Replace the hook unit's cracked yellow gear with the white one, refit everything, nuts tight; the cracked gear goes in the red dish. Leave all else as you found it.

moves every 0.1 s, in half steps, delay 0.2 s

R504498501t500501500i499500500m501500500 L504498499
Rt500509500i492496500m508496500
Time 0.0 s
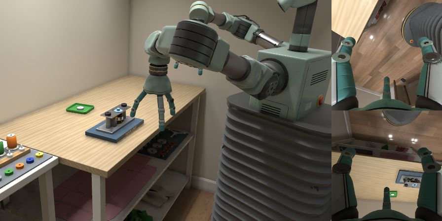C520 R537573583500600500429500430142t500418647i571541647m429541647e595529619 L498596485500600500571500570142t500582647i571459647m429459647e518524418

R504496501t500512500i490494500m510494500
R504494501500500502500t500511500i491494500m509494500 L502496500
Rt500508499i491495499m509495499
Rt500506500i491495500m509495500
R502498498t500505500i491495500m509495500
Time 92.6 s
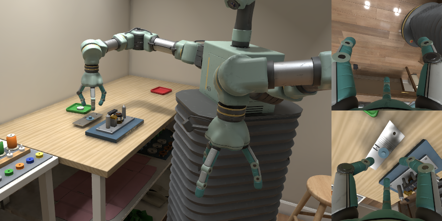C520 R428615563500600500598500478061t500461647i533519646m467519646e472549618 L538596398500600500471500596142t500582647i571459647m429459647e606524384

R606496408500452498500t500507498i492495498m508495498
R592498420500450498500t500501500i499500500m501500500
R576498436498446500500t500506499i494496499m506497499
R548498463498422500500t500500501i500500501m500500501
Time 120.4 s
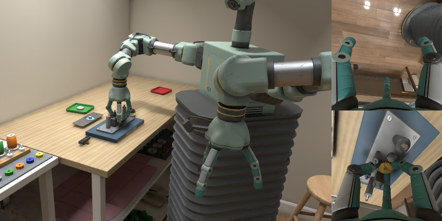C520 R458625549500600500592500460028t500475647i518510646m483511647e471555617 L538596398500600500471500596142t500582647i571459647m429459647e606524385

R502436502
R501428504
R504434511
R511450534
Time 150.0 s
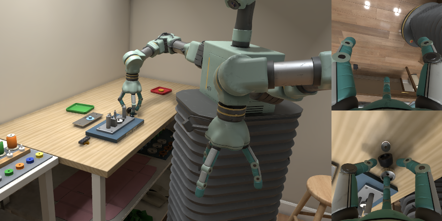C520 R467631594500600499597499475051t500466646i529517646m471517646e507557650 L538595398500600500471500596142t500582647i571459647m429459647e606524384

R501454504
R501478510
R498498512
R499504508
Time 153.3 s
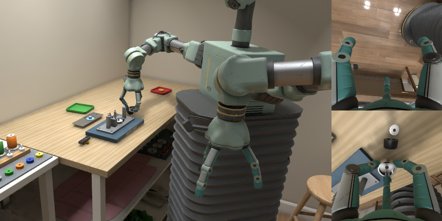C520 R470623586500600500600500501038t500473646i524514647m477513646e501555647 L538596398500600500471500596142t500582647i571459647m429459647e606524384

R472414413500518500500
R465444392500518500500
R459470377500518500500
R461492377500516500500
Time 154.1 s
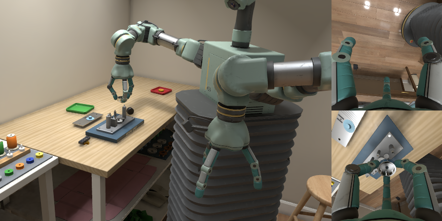C520 R459605555501600500599500483038t500473646i524514647m477513646e478541625 L538596398500600500471500596142t500582647i571459647m429459647e606524384

R497530490500510502500
hold
hold
hold
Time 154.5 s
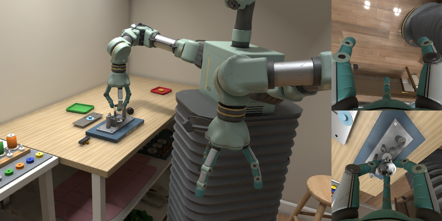C520 R457611549500600500597500475038t500473646i524514647m477513646e472544617 L538596398500600500471500596142t500582647i571459647m429459647e606524384

hold
R500516502
R499532504
R501542504
R501538504
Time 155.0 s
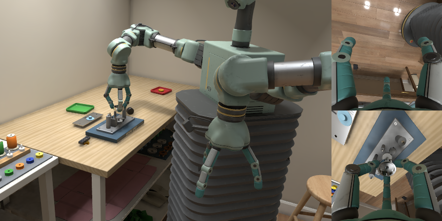C520 R457613549500600500597500475038t500473646i524513647m477513646e472544617 L538596398500600500471500596142t500582647i571459647m429459647e606524384

R502530502
R502524500
R502520500
R502516500
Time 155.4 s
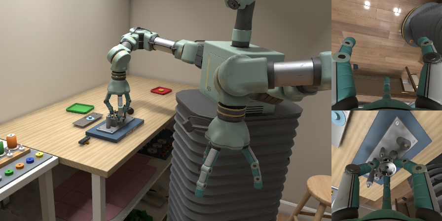C520 R457619550500600500597500475038t500473646i524513647m477513646e472548617 L538596398500600500471500596142t500582647i571459647m429459647e606524384

R502510502
R502504502
hold
hold
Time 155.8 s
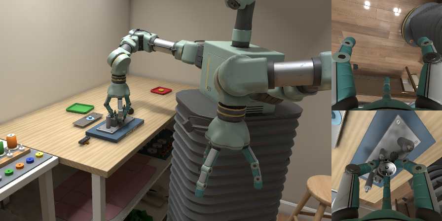C520 R457622549500600500597500475038t500473646i524513647m477513646e471550617 L538596398500600500471500596142t500582647i571459647m429459647e606524384

hold
Rt500506498i493495497m506496498
Rt500501500i499500500m501500500
Rt500498500i501501500m499501500
Ri501501500m499501500
hold
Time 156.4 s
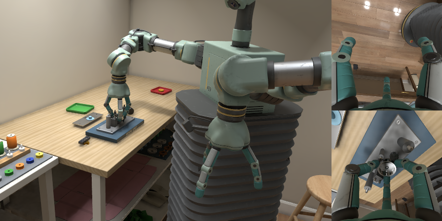C520 R457622549500600500597500475040t500472647i525514647m477514647e471550617 L538596398500600500471500596142t500582647i571459647m429459647e606524384

hold
Rt500495500i504502500m495503500
R506496503
R506486503
R506466503
R504442503m499500500
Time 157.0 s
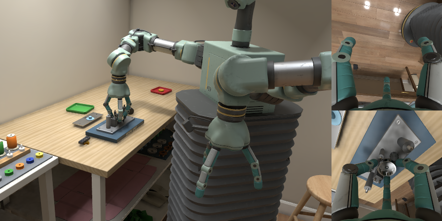C520 R457622549500600500597500475049t500467647i529516647m473516647e471550617 L538596398500600500471500596142t500582647i571459647m429459647e606524384

R502422502m499500500
R504422511500506500500t500502499i496498499m503498499
R506438527500514500500t500506499i492496498m508495498
R514460557500524500500t500502500i497499499m503498499
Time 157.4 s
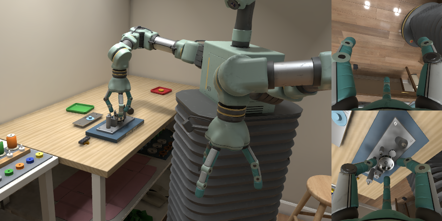C520 R458615550500600500597500475052t500466647i530517647m471517647e472547618 L538596398500600500471500596142t500582647i571459647m429459647e606524384

R521478592500532498500t500505499i493496498m506496498
R527486621500536498500t500498501i503502501m497502501
R529492638500538500500
R530498642500538500500
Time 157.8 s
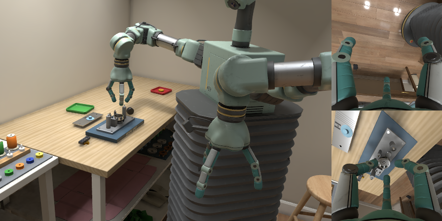C520 R459606557500600500593500464042t500470646i525514645m476514645e478543625 L538596398500600500471500596142t500582647i571459647m429459647e606524384

R530508642500538500500
R528532629500536500500
R524564611500536500500
R518590582502536500500
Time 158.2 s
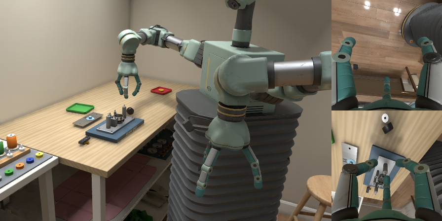C520 R464606580500600499583500444047t500468647i527516646m473516646e496548643 L538595398500600500471500596142t500582647i571459647m429459647e606524384

R513600550502536500500
R506588525502530500500
R503566508
R504542503
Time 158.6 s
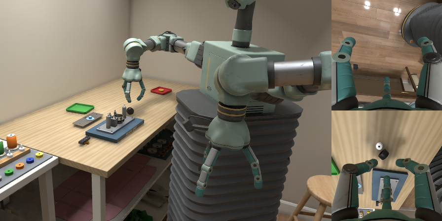C520 R467619596500600500570500428047t500468647i528516647m473516646e509556652 L538595398500600500471500596142t500582647i571459647m429459647e606524384

R502520500
hold
hold
hold
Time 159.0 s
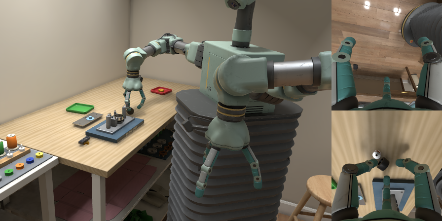C520 R467629597500600500564500423047t500468647i528516647m473516646e510558652 L538596398500600500471500596142t500582647i571459647m429459647e606524384

R505498493
R508498487
R513498482
R513496480
R513496478
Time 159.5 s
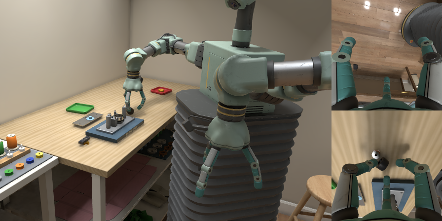C520 R468629596500600500564500423047t500468647i528516647m473516646e509558652 L538595398500600500471500596142t500582647i571459647m429459647e606524384

R513496478e483490491 Le498498500
R513498480
R511498481
R508498487
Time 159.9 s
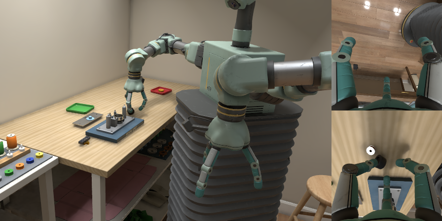C520 R470629593500600500564500423047t500468647i528516647m473516646e507557651 L538595398500600500471500596142t500582647i571459647m429459647e606524384

hold
hold
hold
R493500507500496500500t500501500i499500500
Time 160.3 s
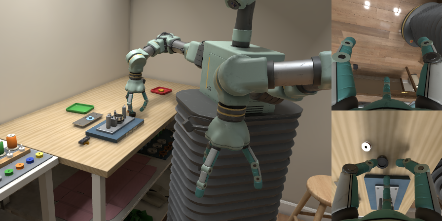C520 R471629590500600500564500423047t500468647i528516647m473516646e505556650 L538596398500600500471500596142t500582647i571459647m429459647e606524384

R486504514500492500500
R484512516500488500500i499499500
R490520511500486500500
R497524506500486500500
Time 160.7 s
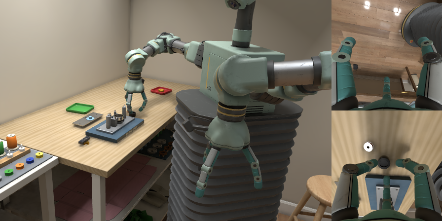C520 R469629591500600500566500425047t500469647i527516646m473516646e505556650 L538596398500600500471500596142t500582647i571459647m429459647e606524384

R500522502500486500500t500504500i497498500m503498500
R502514502500488500500t500512500i490494500m510494500
R500506500t500512500i490494500
R500500500500494500500t500512500i490494500m510494500
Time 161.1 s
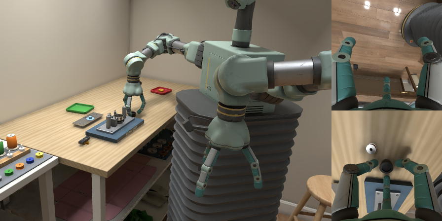C520 R468633592500600500572500430043t500471647i526515647m474515646e505557650 L538596398500600500471500596142t500582647i571459647m429459647e606524384

Rt500503499i498499499m501499499
Rt500504497i494497497m505497497
R502500500t500505496i492495495m507495495
Rm508495496
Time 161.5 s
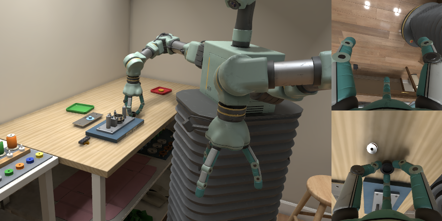C520 R468634592500600500574500433030t500479648i520512648m479512647e505557649 L538596398500600500471500596142t500582647i571459647m429459647e606524384

Ri494496497m507496497
R502486500
R502466500500494502500
R499436494500488502500
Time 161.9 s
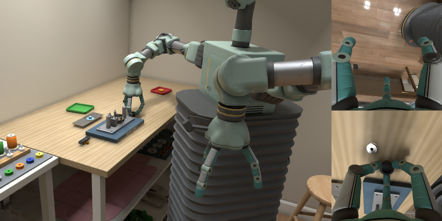C520 R468634592500600500574500433029t500478646i519511646m480512646e505557649 L538596398500600500471500596142t500582647i571459647m429459647e606524384

R496408483500480500500
R491392464500476500500
R486388441500474500500
R482402418500474500500e428446451
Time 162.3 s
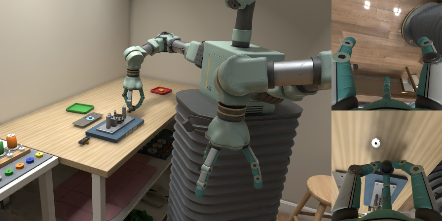C520 R468623591500600500579500438029t500478646i520511646m480512646e505556650 L538595398500600500471500596142t500582647i571459647m429459647e606524384

R476420398500476500500e409438428
R472442385500476498500e401442415
R469462376500476498500
R469480376498474500500
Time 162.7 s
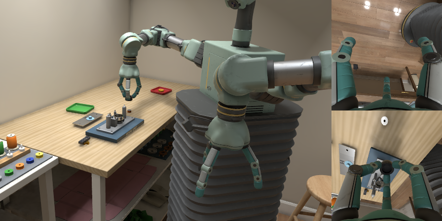C520 R464608577500600500587500451029t500478646i520511646m480512646e495548643 L538595398500600500471500596142t500582647i571459647m429459647e606524384

R471500381498474500500
R478522404498474500500
R485542435498474500500
R493544467500480502500
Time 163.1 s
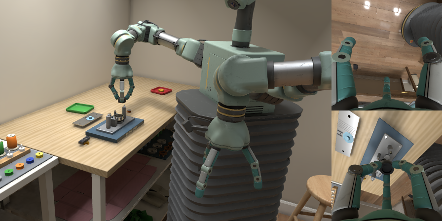C520 R459605556500600500593500464029t500478646i520511646m480512646e479541626 L538596398500600500471500596142t500582647i571459647m429459647e606524384

R498530488500488502500
R500512498
hold
R502498502498500500500
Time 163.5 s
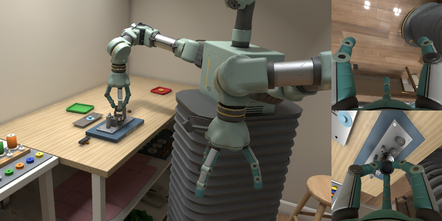C520 R457611550500600500597500475029t500478646i520511646m480512646e473543618 L538596398500600500471500596142t500582647i571459647m429459647e606524384

R502498502
hold
R502500502
R501512504
